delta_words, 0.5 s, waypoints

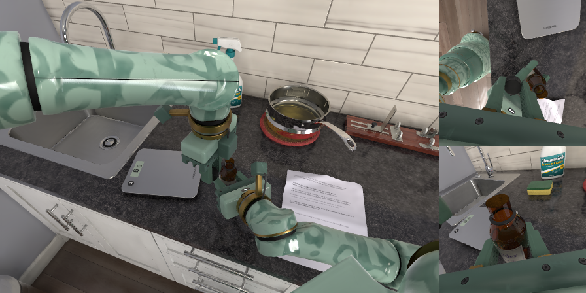R 11 470 349, -42 35 84, 90 6 42, 40. L -17 380 292, -1 100 0, 50 0 86, 25. Camera 579, 0 72 69, 100 0 0

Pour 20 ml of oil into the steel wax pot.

R right 66 up 27 away 103 tipnear 9 cw 7 tipleft 12 close 10 L left 29 down 118 near 6 cw 18 close 25
